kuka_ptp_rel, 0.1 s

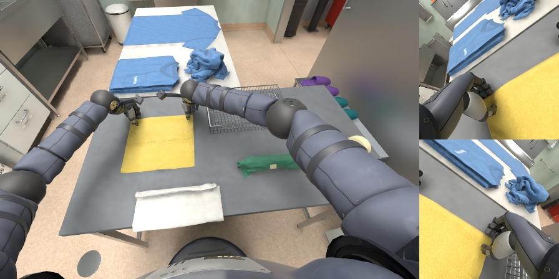R joints 71 2 -89 51 47 -56 62, 684 34 866, -6 7 -100, 100 1 -6, 27, tips 15 26 124, 21 68 125, 4 68 126, -13 68 121, -28 70 109. L joints 49 33 -50 69 42 -57 29, 681 259 855, -4 -7 -100, -100 -1 4, 25, tips 15 -27 124, 21 -67 125, 4 -66 125, -13 -68 122, -27 -70 109. Torso joints 739. Base. Head -6 54. Camera 122 -8 1441, 58 -6 -81, -10 -99 0

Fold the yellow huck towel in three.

R: PTP_REL {A1 -0.23, A2 -0.32, A3 0.03, A4 -0.76, A5 -0.03, A6 0.40, A7 -0.28}
R: GRIP(26.6)
L: GRIP(26.4)
L: SET_thumb({thumb_x 0.1, thumb_y 0.0, thumb_z 1.1})
